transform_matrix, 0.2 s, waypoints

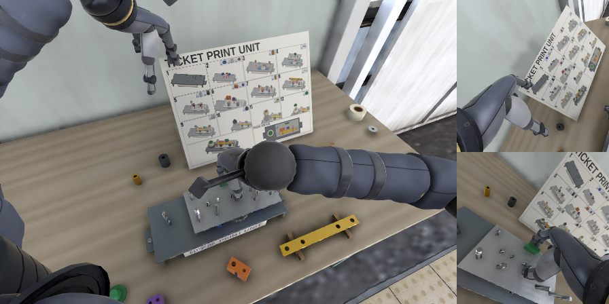R 396 105 925, -2 1 -100, 77 64 -1, 54, tips 15 12 124, 24 81 125, 6 81 125, -10 40 66, -21 39 59. L 490 280 1132, 0 0 -100, -100 -9 0, 96, tips 16 11 123, 23 -101 126, 6 -104 125, -10 -40 66, -22 -39 60. Base. Head 18 50. Camera 135 24 1378, 60 20 -77, 31 -95 0
right matrix: -0.638 0.770 -0.023 0.396 0.770 0.638 0.009 0.105 0.021 -0.012 -1.000 0.925; gripper: 0.054; thumb: 0.015 0.012 0.124; index: 0.024 0.081 0.125; middle: 0.006 0.081 0.125; ring: -0.010 0.040 0.066; little: -0.021 0.039 0.059
left matrix: 0.086 -0.996 0.000 0.490 -0.996 -0.086 -0.002 0.280 0.002 0.000 -1.000 1.132; gripper: 0.096; thumb: 0.016 0.011 0.123; index: 0.023 -0.101 0.126; middle: 0.006 -0.104 0.125; ring: -0.010 -0.040 0.066; little: -0.022 -0.039 0.060
base: 0.000 0.000 0.000
head: 0.313 0.873

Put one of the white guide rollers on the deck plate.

right matrix: -0.638 0.770 -0.023 0.397 0.770 0.638 0.008 0.104 0.021 -0.012 -1.000 0.935; ring: -0.010 0.040 0.065; little: -0.021 0.039 0.060
left matrix: 0.076 -0.997 0.001 0.493 -0.997 -0.076 -0.001 0.284 0.001 -0.001 -1.000 1.142; gripper: 0.093; thumb: 0.015 0.004 0.124; middle: 0.006 -0.102 0.125; ring: -0.010 -0.041 0.065; little: -0.021 -0.039 0.059
